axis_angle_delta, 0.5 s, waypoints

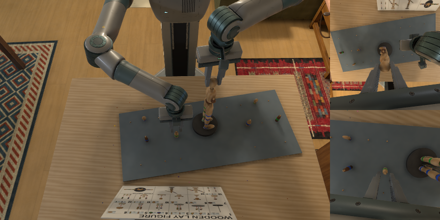R 680 -14 95, 0 0 -100, -10 100 0, 26. L 619 120 366, 0 0 -100, 16 -99 0, 31. Base. Camera 1128 7 1089, -48 -6 -88, -3 100 -6

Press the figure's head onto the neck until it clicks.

right position: 0.0 0.0 0.0
left position: 0.0 0.1 -0.5; rotation: 0.12 -0.99 0.01 0.4; gripper: 2.1
base: 0.0 0.0 0.0
